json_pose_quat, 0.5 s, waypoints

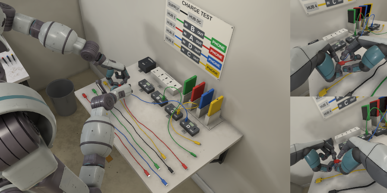R 587 219 850, 30 76 -58, 93 -38 0, 14, tips 22 34 153, 23 82 154, 9 55 93. L 601 247 840, -9 -33 -94, -96 27 0, 2, tips 24 -41 133, 27 -71 136, 9 -56 79. Base. Camera 73 -696 1882, 41 55 -73, 80 -60 0
{"right": {"position": [0.587, 0.219, 0.850], "rotation": [0.258, -0.737, -0.495, -0.380], "gripper": 0.014, "thumb": [0.022, 0.034, 0.153], "index": [0.023, 0.082, 0.154], "middle": [0.009, 0.055, 0.093]}, "left": {"position": [0.601, 0.247, 0.840], "rotation": [0.136, 0.595, -0.785, 0.106], "gripper": 0.002, "thumb": [0.024, -0.041, 0.133], "index": [0.027, -0.071, 0.136], "middle": [0.009, -0.056, 0.079]}, "base": [0.000, 0.000, 0.000]}

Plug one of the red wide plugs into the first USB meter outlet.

{"right": {"position": [0.587, 0.220, 0.850], "rotation": [0.258, -0.737, -0.496, -0.380], "gripper": 0.009, "thumb": [0.022, 0.038, 0.153], "index": [0.023, 0.079, 0.154]}, "left": {"position": [0.601, 0.247, 0.841], "gripper": 0.000, "thumb": [0.025, -0.049, 0.130], "index": [0.028, -0.064, 0.132]}}
